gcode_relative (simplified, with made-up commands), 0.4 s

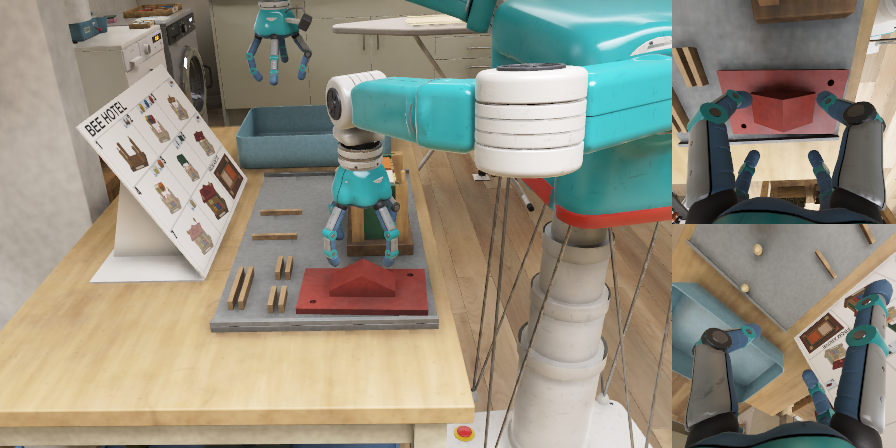R 532 -247 245, 1 0 -100, 99 -12 1, 68, tips 0 -41 123, 94 0 111, 0 41 123, -96 0 108. L 428 198 93, 0 -1 -100, -82 -57 0, 91, tips 0 53 123, 52 0 123, 0 -52 123, -52 0 123. Base. Camera 514 966 515, -6 -89 -45, -100 9 -4

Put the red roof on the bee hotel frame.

T1 G91 G1 X0.0 Y0.0 Z0.0 A0.0 B0.0 C0.0 S68.8
T2 G91 G1 X-0.1 Y-0.2 Z-6.6 A0.0 B0.0 C0.0 S91.7
